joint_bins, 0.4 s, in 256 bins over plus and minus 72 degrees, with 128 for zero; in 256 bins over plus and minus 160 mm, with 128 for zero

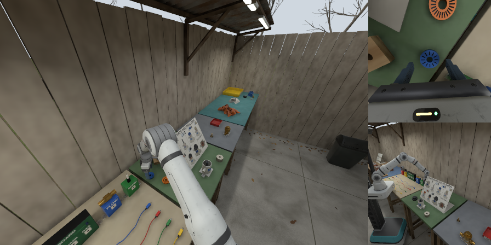R joints -21 54 83 -1 43 125, 646 227 48, 1 0 -100, -97 23 -1, 76. Torso joints 589. Base. Camera 12 129 795, 84 -20 -51, -23 -97 0

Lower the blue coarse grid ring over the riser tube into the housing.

128 132 127 128 125 128 176 128 128 128 128
